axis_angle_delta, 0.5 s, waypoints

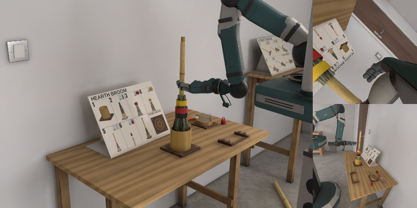R 504 176 341, 98 -20 1, 20 98 0, 67, tips 13 5 124, 19 88 125, 4 87 125. Base. Camera -625 1170 719, 77 -56 -30, -59 -81 0

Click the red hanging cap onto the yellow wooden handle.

position: -3.3 -4.7 -11.1; rotation: 0.23 0.93 -0.27 34.9; gripper: 7.0; thumb: 0.1 -0.2 0.0; index: 0.1 0.2 0.0; middle: 0.0 0.2 0.0
